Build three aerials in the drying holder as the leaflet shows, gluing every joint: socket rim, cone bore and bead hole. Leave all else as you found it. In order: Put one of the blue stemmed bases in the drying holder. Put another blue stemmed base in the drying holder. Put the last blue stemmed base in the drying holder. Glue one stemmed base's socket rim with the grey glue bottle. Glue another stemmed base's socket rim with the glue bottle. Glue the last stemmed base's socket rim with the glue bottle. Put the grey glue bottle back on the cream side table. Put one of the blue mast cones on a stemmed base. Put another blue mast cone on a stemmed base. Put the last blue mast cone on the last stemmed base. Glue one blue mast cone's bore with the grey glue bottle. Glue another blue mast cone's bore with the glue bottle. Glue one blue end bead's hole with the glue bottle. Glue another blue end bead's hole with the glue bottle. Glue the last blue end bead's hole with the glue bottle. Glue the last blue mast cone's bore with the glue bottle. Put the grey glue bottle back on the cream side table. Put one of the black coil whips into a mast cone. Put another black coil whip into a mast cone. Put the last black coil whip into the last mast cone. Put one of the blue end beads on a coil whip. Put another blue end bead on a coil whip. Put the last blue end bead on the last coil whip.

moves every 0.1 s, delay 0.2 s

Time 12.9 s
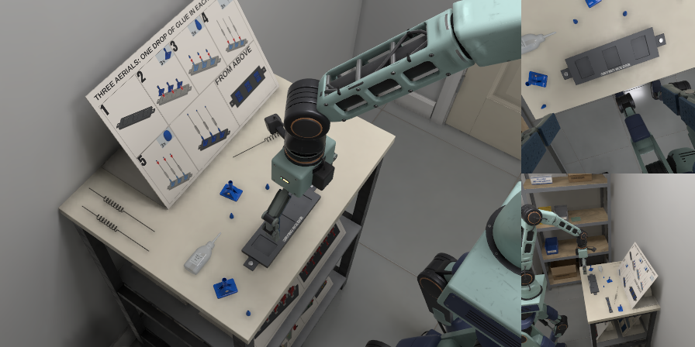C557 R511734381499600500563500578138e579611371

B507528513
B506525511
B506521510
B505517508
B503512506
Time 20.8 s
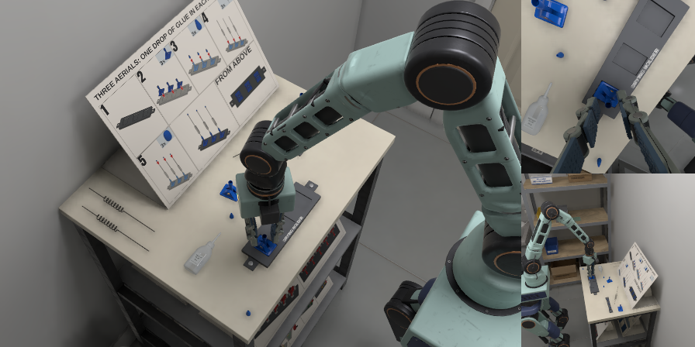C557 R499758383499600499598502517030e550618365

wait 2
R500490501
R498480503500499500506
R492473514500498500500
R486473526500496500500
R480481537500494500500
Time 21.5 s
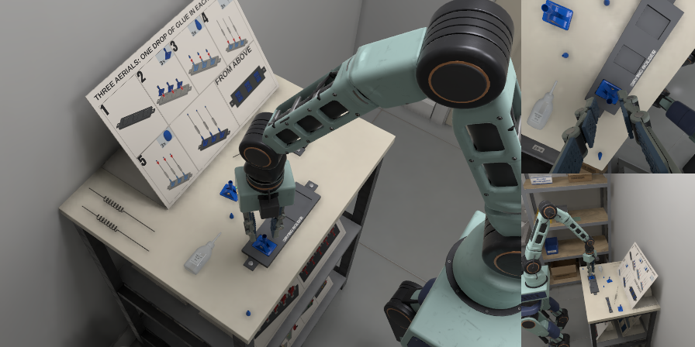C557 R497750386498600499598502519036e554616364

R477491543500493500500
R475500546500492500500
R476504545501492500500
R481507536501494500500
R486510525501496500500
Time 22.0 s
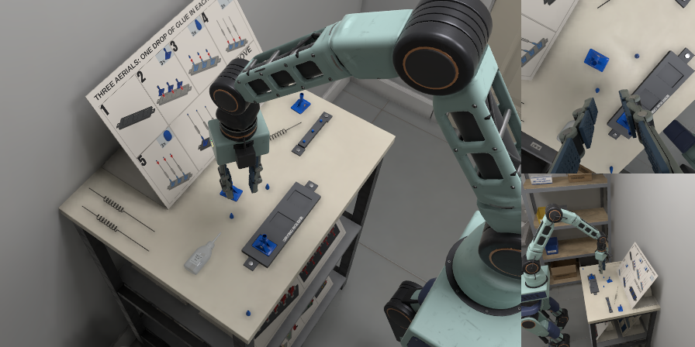C557 R485745409499600499595501532036e547623375

R492512514
R498512504501499501500
R500507500
hold
hold
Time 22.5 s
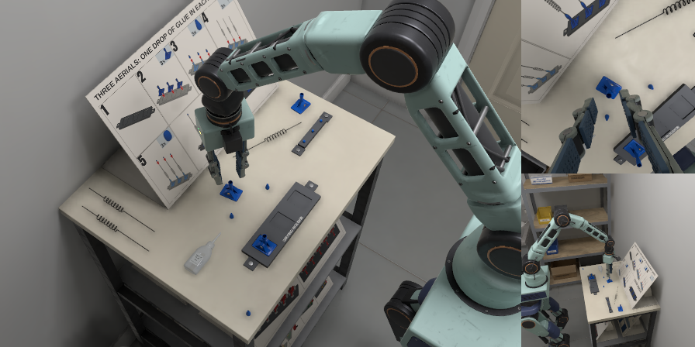C557 R481751416499600499593501536036e542628380

hold
hold
R501512500500503500490
R501522501500505500500
R501521500
R500512500
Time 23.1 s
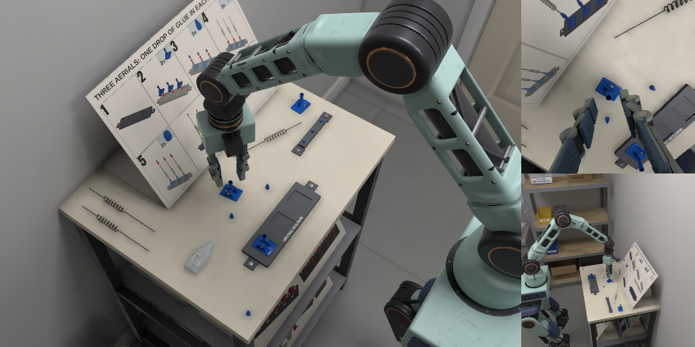C557 R481756416499600500595501532028e540630380

R500506499
R500502500
hold
R500499500500500500474
R500500500
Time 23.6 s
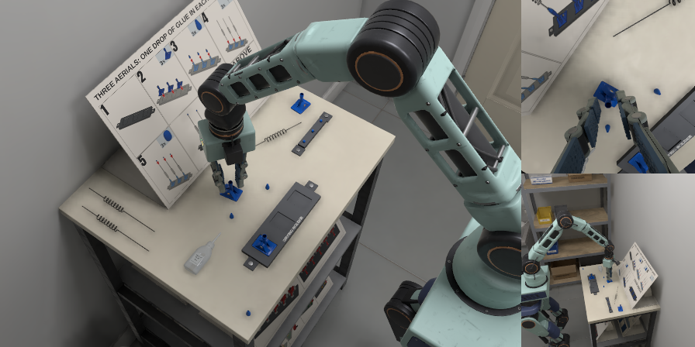C557 R481759416499600500595501532026e539632381

hold
hold
hold
hold
hold
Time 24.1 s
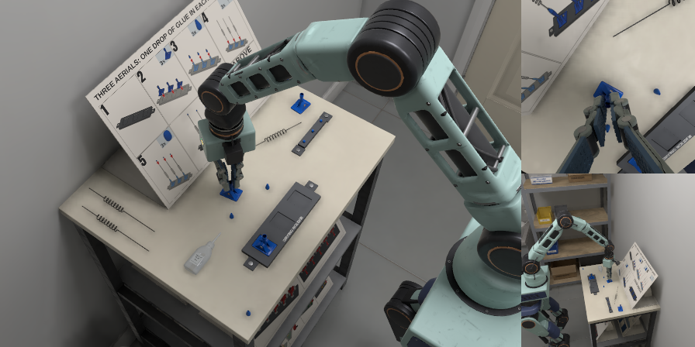C557 R481759416499600500595501532008e539632381

hold
R502490499
R505481496500501500500
R518479487500503500500
R531483477500505500500
R540486471500507500500
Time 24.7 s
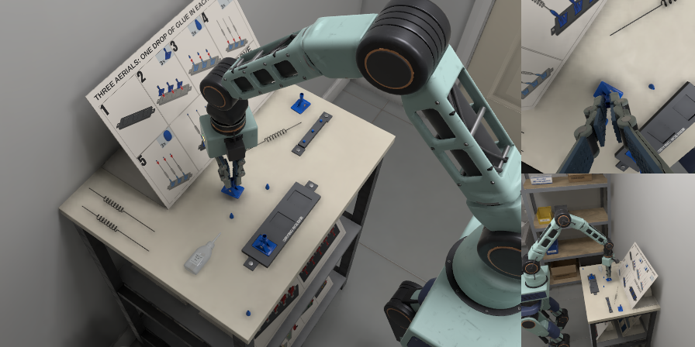C557 R485753413499600500596501530008e543627378

R542490469500507499500
R541501470499506499500
R535511475499505499500
R521516485499504499500
R507514495
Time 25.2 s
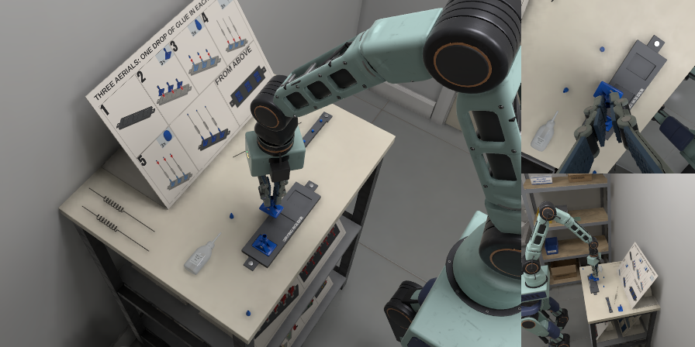C557 R506751398498600500598502518008e558615368

R501511500500500499500
R500506500
R500503500
R500501500
hold
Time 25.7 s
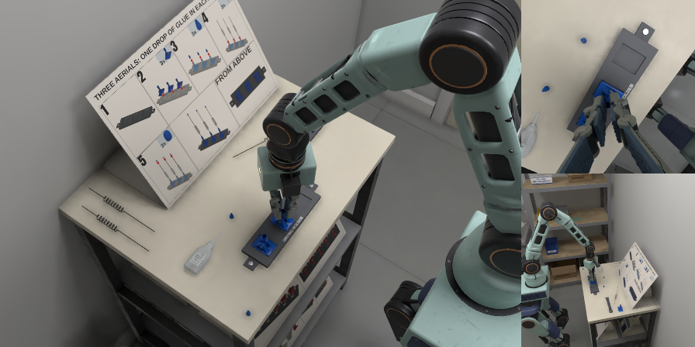C557 R508756397499600500599501517008e555617369

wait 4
R500501500
R500503500
R500504500
R500504500
hold
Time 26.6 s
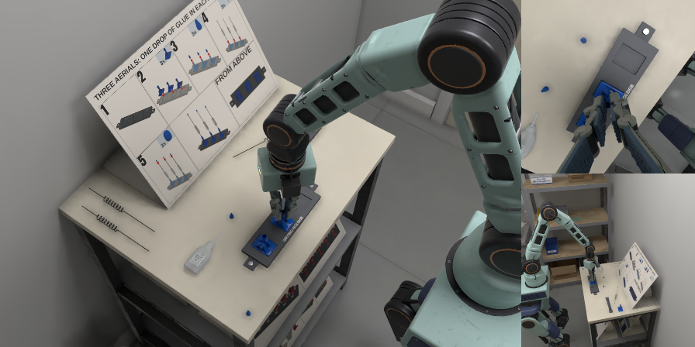C557 R508757397499600500599501517008e554617369

R500501500
R500500500
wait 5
R500500500500500500522
hold
hold
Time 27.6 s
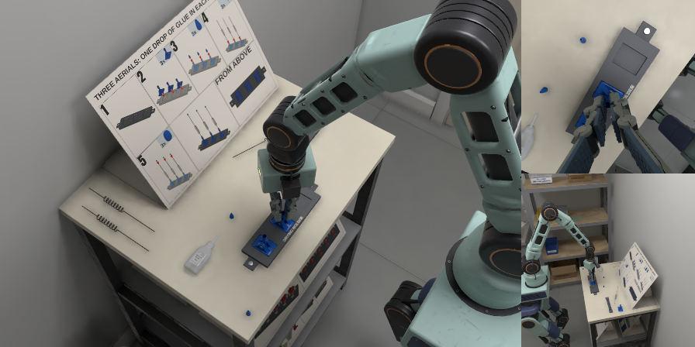C557 R508757397499600500599501517009e554617369

hold
hold
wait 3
R500490502500501500506
R501479507500502500500
R504476522500506500500
